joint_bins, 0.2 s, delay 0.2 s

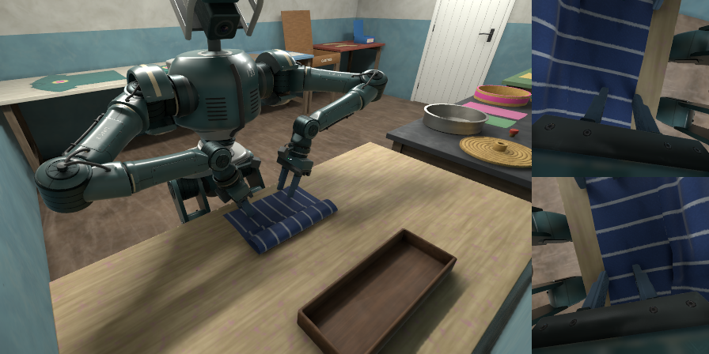R joints 73 49 -97 138 -112 65 1, 272 -77 16, 0 36 -93, 100 0 0, 41. L joints 87 47 -111 138 -111 56 4, 271 79 16, 0 -34 -94, -100 2 0, 41. Torso joints 370. Base. Camera 832 -419 525, -68 51 -52, 60 80 -1

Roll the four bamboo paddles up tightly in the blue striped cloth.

129 128 129 123 133 126 122 49 129 128 129 123 133 126 121 49 128 128 128 128
